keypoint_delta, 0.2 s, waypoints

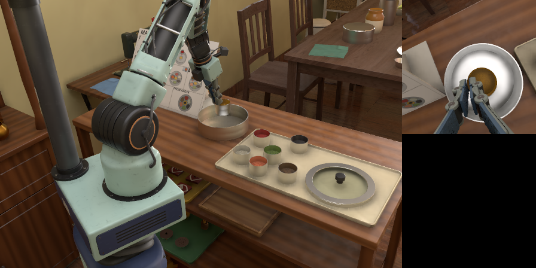R 18 653 1333, 22 94 26, 68 4 -73, 5. Base. Camera 1617, -3 51 86, 100 6 0

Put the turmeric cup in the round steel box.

R500519500504500497497500504 B500500500
